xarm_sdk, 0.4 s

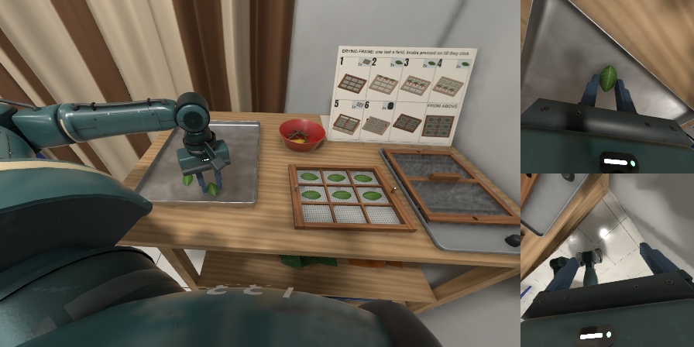R 418 -360 129, 0 0 -100, 0 -100 0, 110. L 332 343 20, -1 -1 -100, -81 59 0, 29. Base. Head 32 44. Camera 99 43 408, 61 38 -70, 53 -85 0
right.set_servo_cartesian([418.2, -359.7, 129.2, 180.0, 0.0, -0.1])
right.set_gripper_position(850)
left.set_servo_cartesian([332.3, 343.4, 19.7, 180.0, -0.5, -125.8])
left.set_gripper_position(226)
base.move(0.0, 0.0, 0.0)
head.move(31.9, 44.0)

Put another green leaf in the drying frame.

right.set_servo_cartesian([418.3, -359.7, 129.3, 180.0, 0.0, -0.1])
left.set_servo_cartesian([334.3, 339.2, 39.8, 180.0, -0.5, -124.9])
left.set_gripper_position(187)
base.move(-0.1, -0.1, 0.0)
head.move(31.8, 44.0)
